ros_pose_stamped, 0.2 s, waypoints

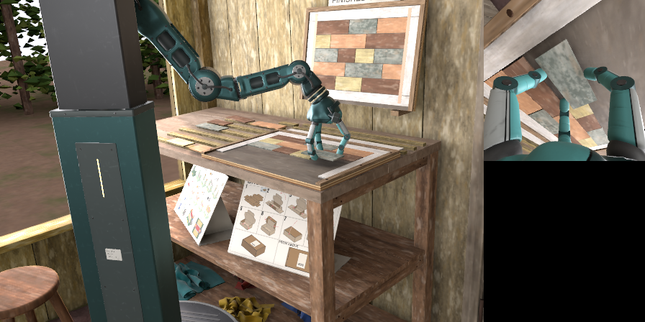R 214 -500 43, 0 0 -100, 3 100 1, 67, tips 0 -41 153, 38 22 153, -35 20 152. Base. Camera -1157 -704 452, 91 31 -29, 30 -95 -8
pose: {position: {x: 0.2139, y: -0.5002, z: 0.0434}, orientation: {x: 0.016, y: 1.000, z: 0.003, w: 0.002}}
gripper: {position: 0.0669}
thumb: {thumb_x: 0.0000, thumb_y: -0.0407, thumb_z: 0.1526}
index: {index_x: 0.0381, index_y: 0.0220, index_z: 0.1527}
middle: {middle_x: -0.0351, middle_y: 0.0203, middle_z: 0.1522}
base: {forward: 0.0000, left: 0.0000, turn_left: 0.000}

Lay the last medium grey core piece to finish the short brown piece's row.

pose: {position: {x: 0.2090, y: -0.5116, z: 0.0322}, orientation: {x: 0.016, y: 1.000, z: -0.002, w: 0.002}}
gripper: {position: 0.0519}
thumb: {thumb_x: 0.0000, thumb_y: -0.0379, thumb_z: 0.1515}
index: {index_x: 0.0309, index_y: 0.0179, index_z: 0.1516}
middle: {middle_x: -0.0313, middle_y: 0.0174, middle_z: 0.1514}
base: {forward: -0.0001, left: 0.0000, turn_left: 0.000}
